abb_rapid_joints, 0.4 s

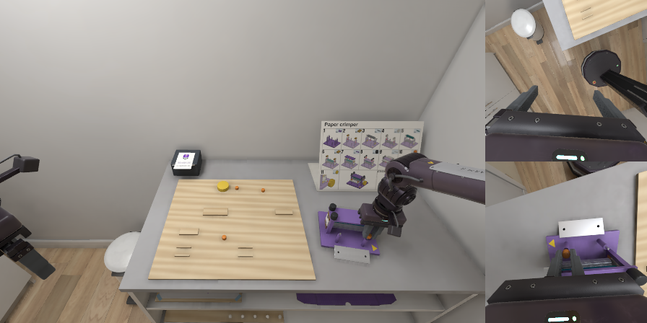R joints 94 78 -125 79 -59 6 -59, 398 -553 83, 0 -1 -100, 48 88 0, 15. L joints 145 46 -139 111 -73 31 98, 453 270 351, 0 0 -100, -71 -70 0, 110. Torso joints 876. Base. Camera 136 -29 737, 73 -25 -64, -32 -95 0
T_ROB_R: MoveAbsJ [93.7,78.5,-124.6,79.1,-59.4,5.9,-58.9], vmax, fine, tool0;
T_ROB_R: g_MoveTo 14.9;
T_ROB_L: MoveAbsJ [145.0,46.1,-139.2,110.8,-73.2,31.0,97.7], vmax, fine, tool0;
T_ROB_L: g_MoveTo 110.0;
Set_torso [875.6];
Set_base [0.0,0.0,0.0];

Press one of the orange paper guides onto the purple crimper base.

T_ROB_R: MoveAbsJ [92.0,77.6,-124.9,78.3,-57.5,6.4,-58.6], vmax, fine, tool0;
T_ROB_R: g_MoveTo 8.2;
Set_base [0.1,0.0,0.0];
